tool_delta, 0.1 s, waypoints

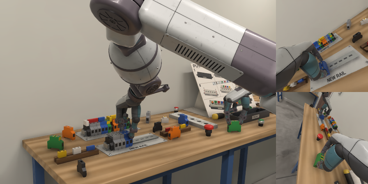R 434 398 1331, -3 100 0, -99 -3 -12, 20, tips 22 28 153, 24 80 155, 9 56 79. L -36 391 1143, -5 100 1, 62 4 -78, 26, tips 21 -26 153, 22 -89 155, 9 -55 82. Camera 451, 0 20 98, 100 -2 0

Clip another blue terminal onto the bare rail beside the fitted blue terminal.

R500500501499501499484t502519496i502483495m500499501 L500500480500501500505t500502500i499496500m499501509
